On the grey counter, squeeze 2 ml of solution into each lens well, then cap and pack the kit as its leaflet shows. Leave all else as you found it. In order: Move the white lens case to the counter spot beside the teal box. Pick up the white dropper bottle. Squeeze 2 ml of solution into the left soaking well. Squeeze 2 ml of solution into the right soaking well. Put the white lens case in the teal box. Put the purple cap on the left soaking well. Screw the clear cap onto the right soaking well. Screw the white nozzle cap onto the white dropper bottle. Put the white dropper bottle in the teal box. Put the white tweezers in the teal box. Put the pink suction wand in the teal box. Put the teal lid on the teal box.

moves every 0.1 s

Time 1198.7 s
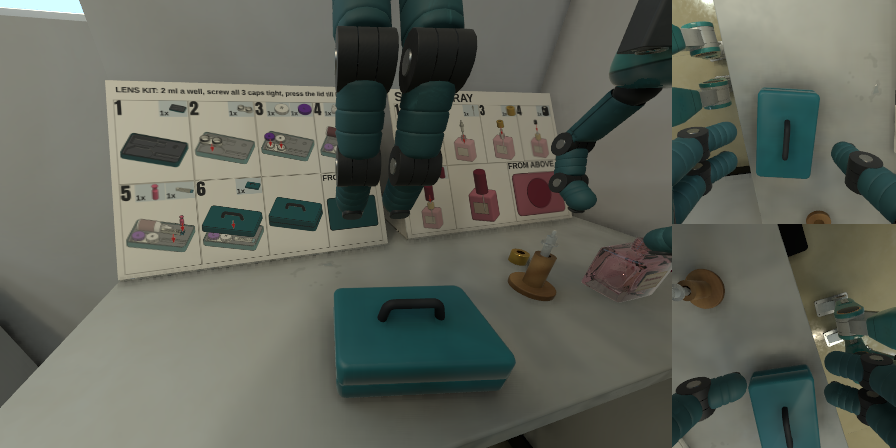C526 R554517287500600497493497400058t500464637i512539642m488539642e621491280 L504506286500600500496500600075t500547646i512455647m488455647e452405258 E486526

Rt500473511i500524508m500524508 L458491491499500500500t500528500i500474500m500474500
Rt500469506i500525503m500525503 L465493493t500523500i500480501m500480501e463497493
Rt500475502i500519502 L475495495t500513500e469502496
L487497497t500505500i500491499m500491499e482503499
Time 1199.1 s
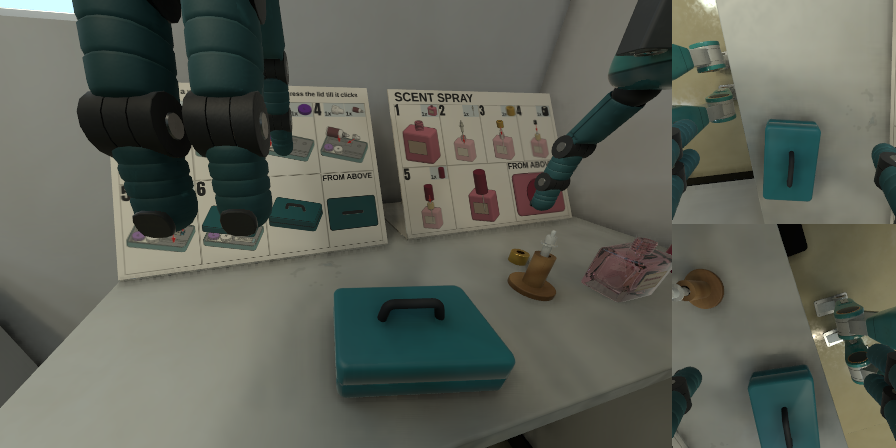C526 R554517287500600497493497400117t500432646i512566647m488566647e621491280 L491504283500600500496500600124t500572646i512431648m488431648e435404256 E486526

Rt500493499i500508499m500508499 L495499499t500504499m500495499
Lt500503499
hold
Rm500502500
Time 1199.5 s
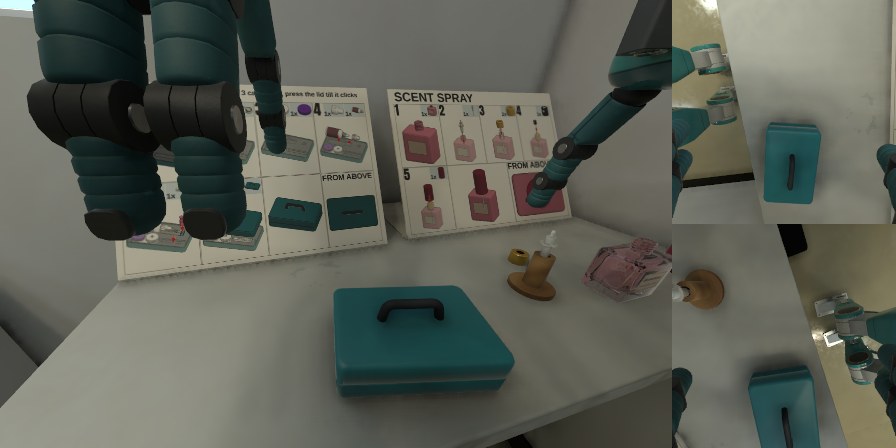C526 R554517287500600497493497400126t500425645i512573647m488573646e621491280 L490504283500600499496501600126t500575645i512426647m488426647e434404256 E486526

Ri500501500
hold
hold
hold
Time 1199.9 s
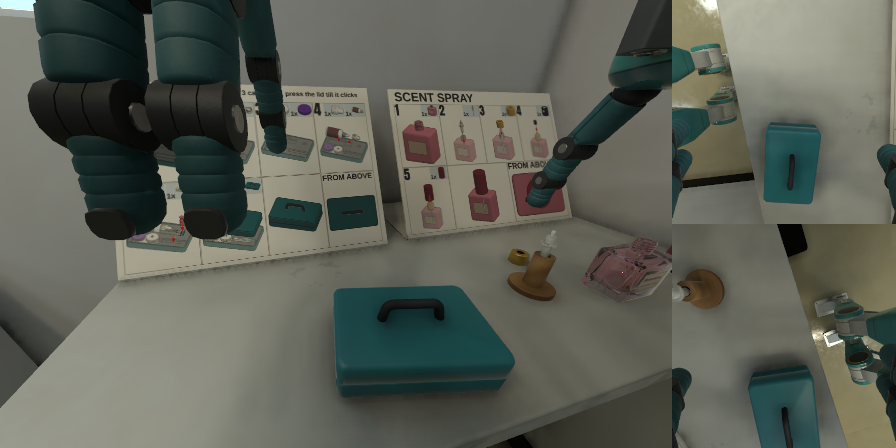C526 R554517287500600497493497400126t500425645i512574646m488574646e621491280 L490504283500600499496501600126t500576645i512426647m488426647e434404256 E486526

hold
hold
hold
hold
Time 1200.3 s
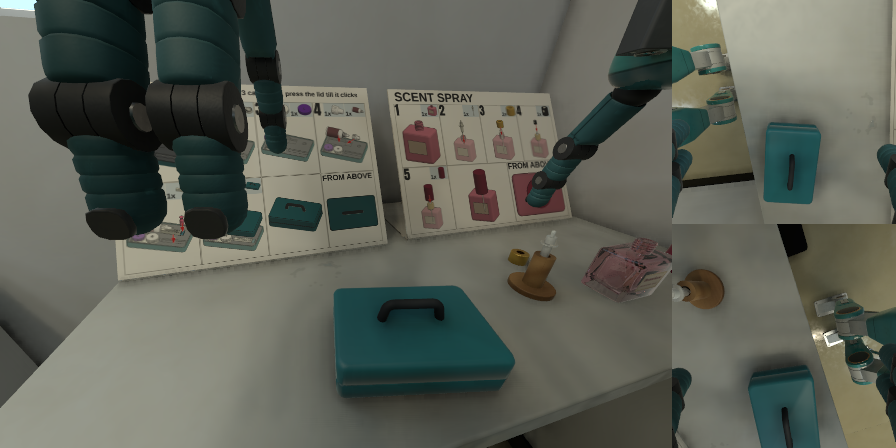C526 R554517287500600497493497400126t500425645i512574647m488574646e621491280 L490504283500600499496501600126t500576645i512426647m488426647e434404256 E486526

hold
hold
hold
hold
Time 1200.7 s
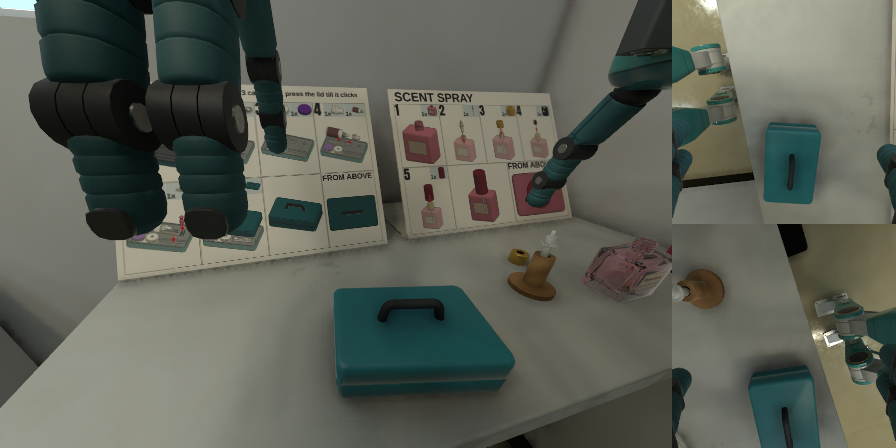C526 R554517287500600497493497400126t500425645i512574647m488574646e621491280 L490504283500600499496501600126t500576645i512426647m488426647e434404256 E486526

done
